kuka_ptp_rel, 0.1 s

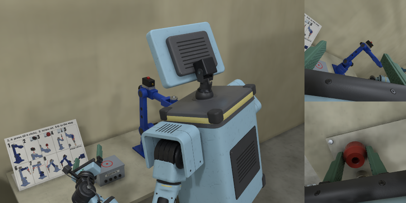R joints 55 73 -85 84 -102 48 -57, 336 -531 31, 1 0 -100, 95 -31 1, 43. L joints 2 25 26 124 -67 53 -25, 406 301 417, 66 -72 19, -68 -47 56, 110. Torso joints 496. Base. Camera -490 1024 1133, 56 -73 -39, -80 -61 -1

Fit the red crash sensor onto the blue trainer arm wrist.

R: PTP_REL {A1 0.20, A2 0.42, A3 0.13, A4 0.60, A5 -0.03, A6 0.36, A7 0.13}
R: GRIP(33.3)
